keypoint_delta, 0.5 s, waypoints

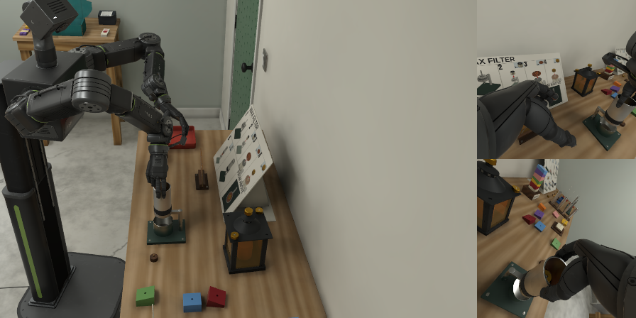R -184 902 1141, 0 100 0, 5 0 -100, 52, tips 13 6 105, 20 71 106, 5 71 106, -9 36 47, -18 35 42. L -183 844 1394, -6 70 -71, -100 0 8, 72, tips 13 3 105, 18 -81 106, 3 -82 106, -11 -82 102, -24 -82 89. Base. Camera 1096, 4 56 83, 100 -7 0

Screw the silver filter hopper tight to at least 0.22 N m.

R501500500428500469569500532t499494500i500507500m500507500r500498503l500499503 L500500500495500501504500500t500500500i500500500m500500500r500500500l500500500 B500500500
